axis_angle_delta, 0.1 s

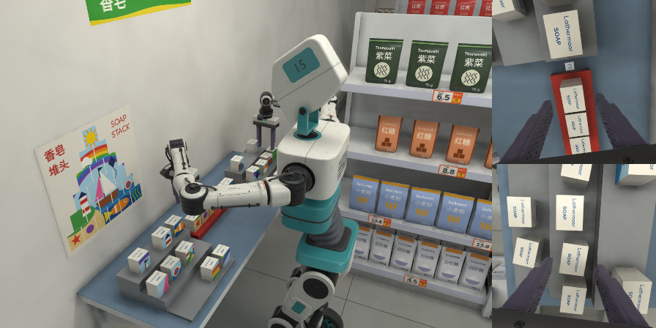R 408 -454 164, 0 0 -100, 99 -14 0, 66. L 511 166 172, 0 -8 -100, 100 -2 0, 66. Base. Camera -263 1269 1059, 37 -80 -48, -91 -41 -2

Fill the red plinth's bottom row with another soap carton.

right position: 0.0 0.0 0.0
left position: 0.2 5.4 0.7; rotation: 1.00 0.03 0.02 2.6
base: 0.0 0.0 0.0
